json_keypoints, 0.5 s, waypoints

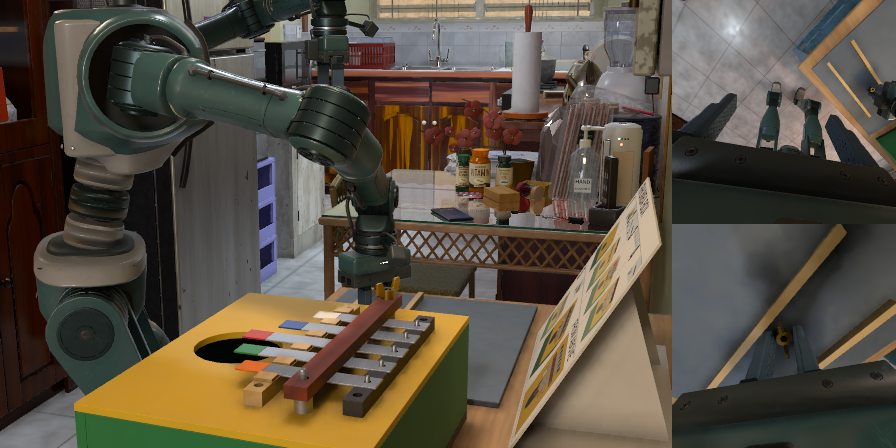R 390 -206 23, 0 1 -100, -93 -36 0, 23. L 395 133 349, 0 0 -100, 0 -100 0, 110. Base. Camera 36 -1523 498, 21 95 -22, 98 -22 -1
{"right": {"points": [389.8, -207.1, 143.5, 409.5, -198.7, 23.5, 369.6, -214.2, 23.5]}, "left": {"points": [394.8, 133.0, 469.0, 395.0, 67.9, 349.0, 394.8, 197.9, 348.9]}, "base": [0.0, 0.0, 0.000]}

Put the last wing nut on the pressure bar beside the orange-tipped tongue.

{"right": {"points": [389.7, -208.3, 159.9, 402.9, -202.3, 39.9, 376.0, -212.8, 39.9]}}
